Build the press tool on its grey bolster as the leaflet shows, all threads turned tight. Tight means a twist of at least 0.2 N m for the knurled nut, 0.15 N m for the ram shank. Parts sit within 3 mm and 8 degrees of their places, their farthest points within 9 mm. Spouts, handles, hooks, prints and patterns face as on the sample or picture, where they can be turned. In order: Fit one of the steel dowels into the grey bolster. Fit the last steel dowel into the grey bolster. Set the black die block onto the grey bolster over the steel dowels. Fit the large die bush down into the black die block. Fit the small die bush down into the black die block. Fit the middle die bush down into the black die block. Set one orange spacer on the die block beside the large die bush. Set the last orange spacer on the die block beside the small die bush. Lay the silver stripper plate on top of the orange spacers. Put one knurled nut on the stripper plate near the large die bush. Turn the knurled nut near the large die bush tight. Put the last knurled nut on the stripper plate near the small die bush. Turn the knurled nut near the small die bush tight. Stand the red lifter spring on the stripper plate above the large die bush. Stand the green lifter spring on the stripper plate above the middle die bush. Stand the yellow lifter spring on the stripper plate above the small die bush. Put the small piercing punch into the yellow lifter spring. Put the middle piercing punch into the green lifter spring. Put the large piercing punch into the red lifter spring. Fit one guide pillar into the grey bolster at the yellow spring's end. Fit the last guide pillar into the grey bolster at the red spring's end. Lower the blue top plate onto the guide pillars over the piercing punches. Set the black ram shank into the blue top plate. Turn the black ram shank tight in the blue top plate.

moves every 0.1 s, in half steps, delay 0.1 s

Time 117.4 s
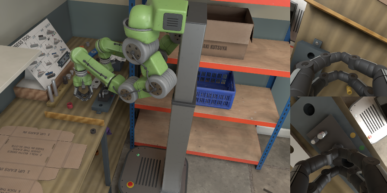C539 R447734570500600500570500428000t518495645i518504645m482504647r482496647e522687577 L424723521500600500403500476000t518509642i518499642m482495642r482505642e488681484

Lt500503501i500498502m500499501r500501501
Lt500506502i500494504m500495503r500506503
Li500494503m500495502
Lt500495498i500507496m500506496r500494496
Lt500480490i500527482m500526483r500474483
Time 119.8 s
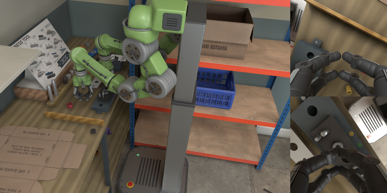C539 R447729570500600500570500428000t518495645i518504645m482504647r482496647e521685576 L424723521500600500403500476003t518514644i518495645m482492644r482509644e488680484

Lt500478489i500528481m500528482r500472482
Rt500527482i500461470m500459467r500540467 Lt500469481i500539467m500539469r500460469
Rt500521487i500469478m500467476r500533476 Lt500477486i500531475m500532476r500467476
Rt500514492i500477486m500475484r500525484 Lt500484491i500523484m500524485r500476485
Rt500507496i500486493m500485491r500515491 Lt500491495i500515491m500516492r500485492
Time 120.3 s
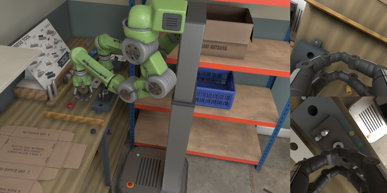C539 R447729570500600500570500428000t518494645i518504645m482505647r482495647e521685576 L424723521500600500403500476000t518509642i518499642m482495642r482505642e488680484

Rt500500498i500497498m500495496r500505496 Lt500498498i500506497m500507497r500494497
Rt500499500i500500499m500498498r500502498 Lt500505502i500496503m500497502r500503502
Rt500500499 Lt500506502i500493503m500495502r500505502
Li500494503m500495502r500504502
Rt500494501i500506502m500505501r500495501 Lt500492496i500511494m500511494r500489494
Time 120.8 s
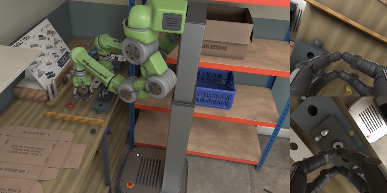C539 R447729570500600500570500428000t518491645i518505645m482506646r482494646e521685576 L424723521500600500403500476001t518513644i518496644m482493644r482508643e488680484

Rt500498501i500503502m500502501r500498501 Lt500477488i500530479m500530481r500470481
Ri500501502 Lt500469481i500539467m500539469r500461469
Rm500499500r500501500 Lt500477486i500530475m500532476r500468476
Rt500502500i500498500m500498500r500502500 Lt500484491i500523484m500524484r500476484
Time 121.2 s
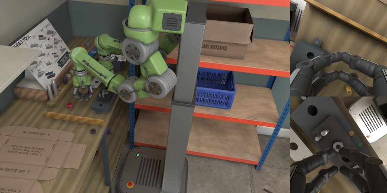C539 R447729570500600500570500428004t518488646i518508647m482509647r482491647e521685576 L424723521500600500403500476000t518509642i518499642m482495642r482505641e488680484

Rm500498500r500502500 Lt500491495i500515491m500516491r500484491
Rt500503501i500498500m500498500r500502500 Lt500498499i500506497m500507497r500493497
Rm500498500r500502500 Lt500505502i500496503m500497502r500503502
Rt500504500i500498499 Lt500506502i500493503m500495502r500506502
Rt500505497i500491496m500492496r500508496 Li500494503r500505502
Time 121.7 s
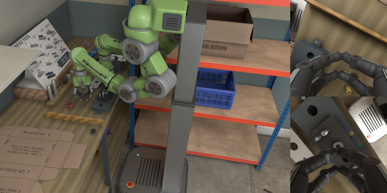C539 R447729570500600500570500428000t518492647i518506648m482507647r482493647e521685576 L424723521500600500403500476000t518512643i518497643m482493643r482507643e488680484

Rt500518490i500473484m500473484r500527484 Lt500492496i500511494m500511494r500489494
Rt500516491i500475485m500475485r500525485 Lt500477488i500530479m500530481r500470481
Rt500508496i500486493m500486493r500514493 Lt500469481i500539467m500539469r500461469
Rt500501499i500496498m500496498r500504498 Lt500477487i500530476m500531477r500468477
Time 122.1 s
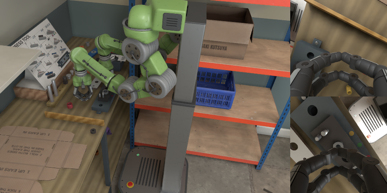C539 R447729570500600500570500428000t518493646i518504646m482505646r482495646e521685576 L424723521500600500403500476000t518509642i518499642m482496641r482505641e488680484

Rt500501499i500497498m500497498r500503498 Lt500485492i500522485m500523486r500476486
Rt500501499 Lt500492496i500514492m500515492r500485492
Lt500498499i500505498m500506498r500494498
Lt500505502i500495503m500496502r500504502
Lt500506502i500494503m500495502r500505502
hold
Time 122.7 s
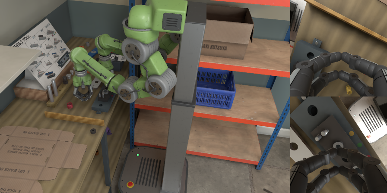C539 R447729570500600500570500428000t518492646i518505646m482506646r482494646e521685576 L424723521500600500403500476000t518511643i518498643m482494643r482507643e488680484

Lt500490496i500513493m500513493r500486493
Lt500476487i500531477m500531479r500468479
Rr500503499 Lt500470481i500538467m500538469r500462469
Rm500497499 Lt500477486i500531475m500532476r500468476
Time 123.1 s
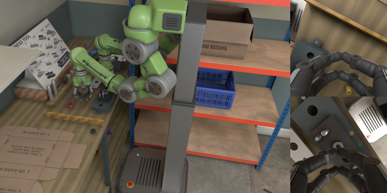C539 R447729570500600500570500428000t518492646i518505646m482506646r482494646e521685576 L424723521500600500403500476000t518509642i518499642m482495642r482505642e488680484

Lt500483491i500523484m500524484r500476484
Lt500490495i500515491m500516491r500484491
Lt500497498i500506497m500507497r500493497
Lt500504501i500497502m500497502r500503502
Lt500506502i500494504m500494503r500506503
Li500494503m500495502r500505502
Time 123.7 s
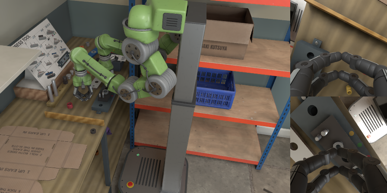C539 R447729570500600500570500428000t518492646i518505646m482507646r482494646e521685576 L424723521500600500403500476000t518512643i518497643m482493643r482507643e488680484

R494492506501500502500t500497500i500502500m500502500r500498500 L502496499503500505500t500492497i500510494m500511494r500489494
R485480515503500505500t500486501i500515501m500515501r500485501 L504492498506500511500t500477488i500529479m500530480r500470480
R471466530504500507500t500478501i500526501m500525501r500475501 L505486497510500518500t500470481i500539467m500539469r500461469
R458454544507500508500t500480500i500525500m500523500r500477500 L505480497513500525500t500478487i500530477m500531478r500469478
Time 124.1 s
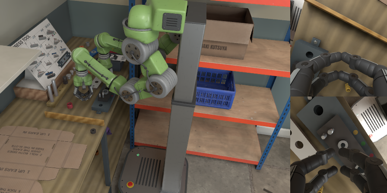C539 R444727572498600501570502428012t518483647i518512647m482514647r482486647e520685576 L424722521495600503403496475000t518509642i518499642m482495641r482505641e490682483

R448448556508500511500t500489500i500516500 L505476497518500529500t500485492i500522486m500523486r500477486
R444446565509500513500 L505474497520500532500t500491495i500513492m500515492r500485492
R445448574509500516500i500502500m500501500r500498500 L507476496518500533500t500498499i500504498m500506498r500494498
R449454578510500518500t500501500 L506476499516500530500t500505502i500495503m500496503r500504503
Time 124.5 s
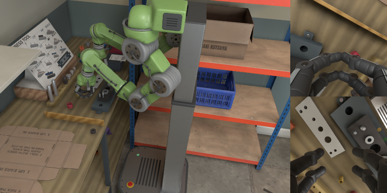C539 R432716585490599506569511429048t518468647i518532647m482532646r482468646e511683576 L424717521473595515406478474000t518509642i518499642m482495642r482505642e501687477

R455458584512500518500r500501500 L504480500515500524500t500506502i500494503m500495502r500505502
R463460591512500518500i500499500 L504486498511500517500m500496502r500504502
R476462593513500520500 L504494498505500509500t500492496i500511494m500512494r500488494
R488464595514500522500m500499500r500501500e494512515 Lt500477488i500530479m500530480r500470480e505498497
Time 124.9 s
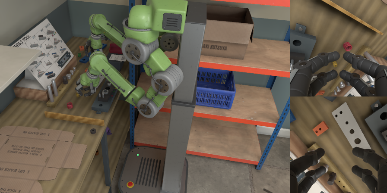C539 R423707604477597513567525430047t518469647i518531647m482532647r482468646e502684579 L425713521459588524410466471005t518515644i518494645m482491644r482510644e510690471

R502474595514500522500 L501498502t500469482i500539468m500538469r500462469
R514486588512502523500 Lt500477487i500530477m500531477r500469477
R520498569511502519500 Lt500484491i500522485m500523485r500477485
R519504547509500513500 Lt500491495i500514492m500514492r500486492
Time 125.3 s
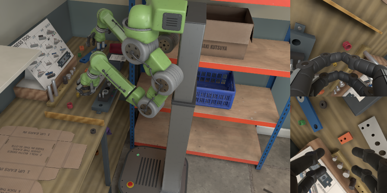C539 R423703624463590521561541433046t518469647i518531647m482531647r482469647e503688582 L424713521459588524411466471000t518509642i518499642m482496641r482505641e511690471

R511504524507500508500 Lt500498499i500505498m500505498r500495498
Lt500505502i500495503m500495503r500505503
R502500499 Lt500506502i500494503m500494503r500506503
hold
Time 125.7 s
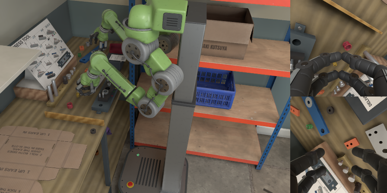C539 R424703628458588524559546434046t518469647i518531647m482531647r482469647e506691581 L425713521459588524411466471000t518512644i518497643m482493643r482508643e511690471

Lt500492496i500511494m500512494r500488494
Lt500477488i500530480m500531480r500469480
Lt500469481i500538467m500540468r500460468
R501500497 Lt500477487i500530477m500532477r500468477
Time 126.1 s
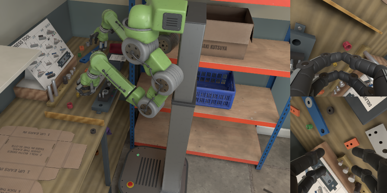C539 R424703628458588524559546434046t518469647i518531647m482531647r482469647e506691581 L425713521459588524411466471000t518509642i518499642m482495642r482505642e511690471

Lt500484491i500522485m500523485r500477485
Lt500491495i500514492m500515492r500485492
Lt500498499i500505498m500506498r500494498
R502498499 Lt500505501i500495502m500496502r500504502
Lt500505502i500493503m500495502r500505502
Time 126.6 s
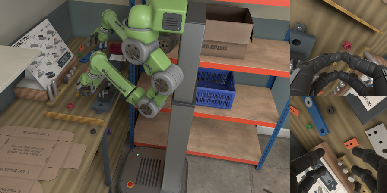C539 R424703628458588524559546434046t518469647i518531647m482531647r482469647e506691581 L425713521459588524411466471000t518511643i518499642m482494643r482506643e511690471

hold
Lt500490496i500513493m500513493r500487493
Lt500476487i500531478m500531479r500469479 B499500505
Lt500470481i500539468m500538469r500462470 B498499516
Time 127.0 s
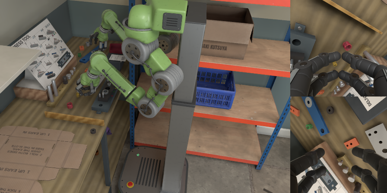C539 R424703628458588524560546434046t518469647i518531647m482531647r482469647e506691581 L425713521459588524411466471000t518509642i518499642m482495642r482505642e511690471

Lt500477486i500531476m500531476r500469477 B496499531
Lt500484491i500523485m500523485r500477486 B494498544
Lt500491495i500514492m500515492r500485492 B493497556
Lt500498498i500506497m500506497r500494497 B492497565
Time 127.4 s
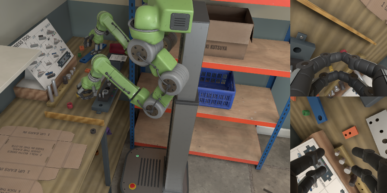C539 R414703615456588519567546442046t518469647i518531647m482531647r482469647e501691579 L428713509456588519415466460000t518509642i518499642m482495642r482505641e520690470

Lt500504501i500496502m500496502r500504502 B491497572
Lt500505502i500493504m500495503r500506503 B490496573
Li500494503 B490496573
Lt500493498i500509496m500510496r500490496 B491497570
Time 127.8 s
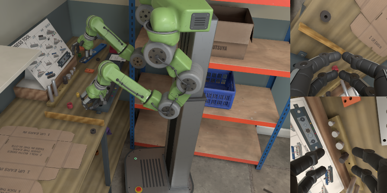C539 R402703590453588509578546458046t518469647i518531647m482531647r482469647e494691573 L438713489453588509425466443005t518514644i518494645m482491644r482510644e536690471

Lt500479489i500529481m500529482r500471482 B492497564
Lt500470481i500539467m500540468r500460469 B493497555
Lt500477486i500531475m500532475r500468476 B494498543
Lt500484491i500523484m500524484r500476484 B496499529
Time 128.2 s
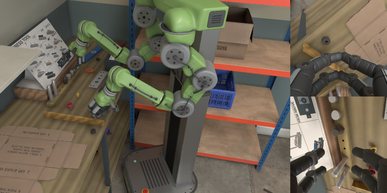C539 R396703569452588501584546472046t518469647i518531647m482531647r482469647e490691568 L448713476452588501436466431000t518509642i518500642m482496642r482505642e548690474

Lt500490495i500514491m500516491r500484491 B498500514
Lt500497498i500505497m500507497r500493497
Lt500504501i500496502m500497501r500503501
Lt500506502i500494503m500495502r500506502
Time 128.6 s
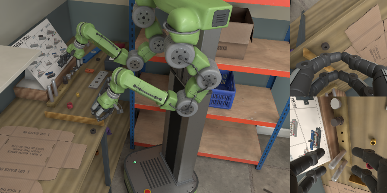C539 R395703566452588499585546474046t518469647i518531647m482531647r482469647e489691567 L450713474452588500438466430000t518511643i518498643m482494643r482506643e550690475

Lr500505502
Lt500493498i500509496m500510496r500491496
Lt500478489i500528481m500528482r500471482
Lt500469481i500539467m500539469r500460469
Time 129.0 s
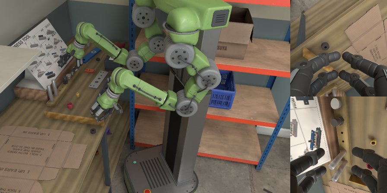C539 R395703566452588499585546474046t518469647i518531647m482531647r482469647e489691567 L450713474452588500438466430000t518511643i518498643m482494643r482507643e550690475

Lt500477485i500531475m500532475r500467476
Lt500484491i500523484m500524484r500476485
Lt500491495i500515491m500516491r500485492
Lt500498499i500506497m500507497r500494497
Lt500505502i500496503m500497502r500503502
R502500500 L502500500t500506502i500493504m500495503r500505503
R502508500e500508500 L502508500i500494503m500495502e500508500
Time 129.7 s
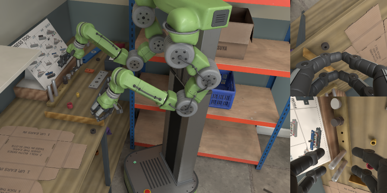C539 R395703566452588499585546474046t518469647i518531647m482531647r482469647e489691567 L450713474452588500438466430000t518511643i518498643m482494643r482506643e550690475

R502522500e500522500 L502522500t500494498i500507496m500508496r500492496e500524500
R502536500e500538500 L502536500t500479490i500527482m500527483r500473483e500538500
R502548500e502546500 L500548500t500469480i500539466m500540468r500461468e502544500
R502552500e504548500 L500554500t500476485i500532475m500533475r500467475e502546500
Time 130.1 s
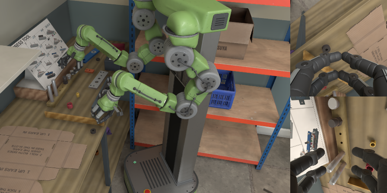C539 R395709566452588499585546474046t518469647i518531647m482531647r482469647e490698567 L450719474452588500438466430000t518509643i518499642m482495642r482505642e550697475

R502550500e502548500 L502550500t500483490i500524483m500525483r500475483e502548500
R502546500e500546500 L502546500t500490495i500515491m500517491r500483491e500548500
R502544500e500546500 L502544500t500497498i500506497m500508496r500492496e500546500
R502544500e500544500 L502542500t500504501i500497502m500498501r500502501e500544500
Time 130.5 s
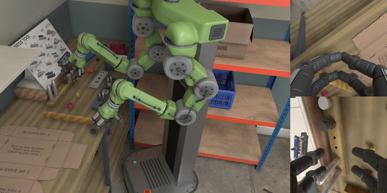C539 R395719566452588499585546474046t518469647i518531647m482531647r482469647e490706567 L450729474452588500438466430000t518509642i518499642m482495642r482505642e550705475

R500542500e500544500 L502542500t500506502i500494503m500495502r500505502e500544500
R500542500e498544500 L502542500i500494503m500495502e500544500
R502538500e498544500 L502540500t500496499i500505498m500504498r500496498e498544500
R502528500e494538500 L500528500t500480491i500525484m500524485r500476485e494540500
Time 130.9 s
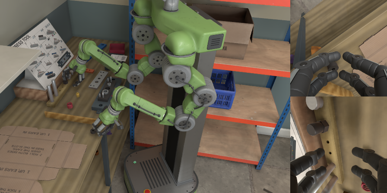C539 R395729566452588499585546474046t518469647i518531647m482531647r482469647e490715567 L450739474452588500438466430004t518515644i518494644m482491644r482509644e551715475

R502514500e496522500 L500514500t500470482i500538469m500538470r500462471e496526500
Le496508500
Lt500481488i500527480m500527481r500473482
Lt500488493i500519488m500519489r500482489
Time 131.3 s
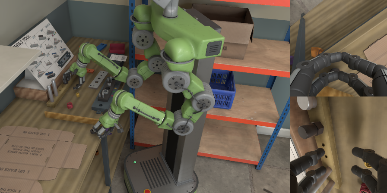C539 R395733566452588499585546474046t518469647i518531647m482531647r482469647e489721567 L450743474452588499438466430000t518509642i518499642m482495641r482505641e550720475

Lt500494497i500510494m500510495r500490495
Lt500501500i500501500m500501500r500499500
Lt500506502i500493503m500494503r500506503
Li500493503
Li500495502m500497502r500504502 E497499
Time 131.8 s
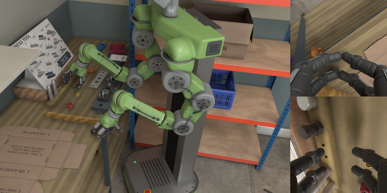C539 R395733566452588499585546474046t518469647i518531647m482531647r482469647e489720567 L450743474452588500438466430001t518513644i518496643m482492643r482508643e550720475

Lt500500501i500499501m500500501r500500501 E479495
Lt500498500i500502500m500503500r500498500 E449489
Lt500497500i500503500m500504500r500497500 E419482
Lt500497500i500503500r500497500 E403478
